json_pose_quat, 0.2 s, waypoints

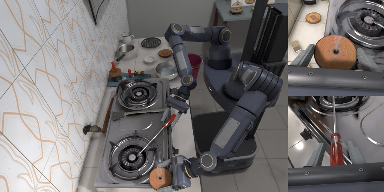R 480 313 127, 58 58 -57, 71 -71 0, 50. L 557 590 126, 81 -12 -57, -14 -99 0, 92. Base. Camera 569 955 932, 1 -73 -69, -99 8 -11
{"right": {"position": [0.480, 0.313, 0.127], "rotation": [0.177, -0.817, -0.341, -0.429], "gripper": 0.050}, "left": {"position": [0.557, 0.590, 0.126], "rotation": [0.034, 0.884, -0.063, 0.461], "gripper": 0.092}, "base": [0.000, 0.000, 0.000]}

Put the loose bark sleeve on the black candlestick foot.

{"right": {"position": [0.479, 0.312, 0.131]}, "left": {"gripper": 0.082}}
